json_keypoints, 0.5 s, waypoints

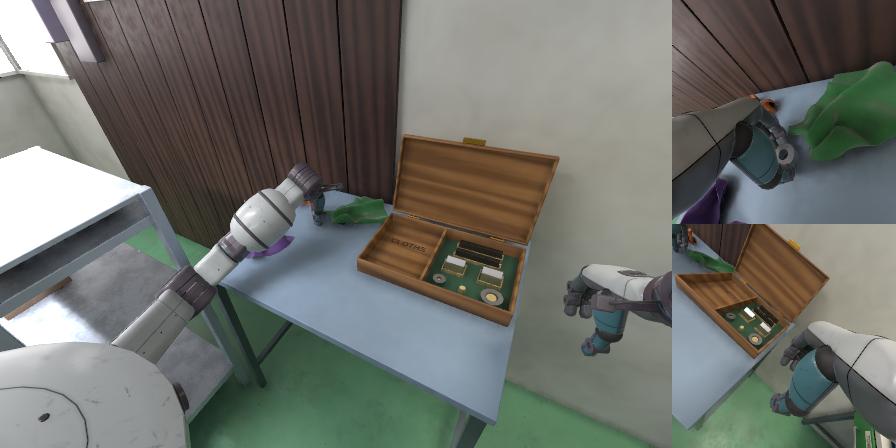R 711 -371 1055, 0 1 -100, 97 26 0, 55, tips 21 20 153, 30 95 154, 5 96 154. L 968 372 876, 1 -1 -100, -79 -61 0, 35, tips 21 -31 153, 30 -86 155, 5 -85 154. Base. Camera 239 -205 1554, 65 45 -61, 52 -85 -8
{"right": {"points": [710.7, -372.1, 1175.0, 674.6, -381.1, 1055.0, 746.9, -361.8, 1055.1], "thumb": [21.4, 20.1, 153.4], "index": [29.7, 95.1, 154.4], "middle": [5.4, 95.7, 154.0]}, "left": {"points": [967.3, 372.8, 995.6, 946.6, 355.2, 875.5, 990.0, 388.6, 875.7], "thumb": [20.8, -30.5, 152.8], "index": [30.4, -85.9, 154.6], "middle": [5.5, -85.4, 154.0]}, "base": [0.0, 0.0, 0.000]}

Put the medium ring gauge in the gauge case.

{"right": {"points": [710.8, -372.1, 1175.0, 674.7, -381.1, 1055.0, 746.8, -361.8, 1055.1], "thumb": [21.2, 20.1, 153.3], "index": [29.9, 94.6, 154.4], "middle": [5.4, 95.7, 154.1]}, "left": {"points": [963.6, 357.8, 1056.9, 947.8, 345.8, 936.9, 980.8, 367.7, 936.9], "thumb": [25.8, -64.5, 141.9], "index": [29.5, -62.9, 147.6], "middle": [6.5, -75.4, 151.0]}, "base": [-0.1, 0.0, 0.000]}
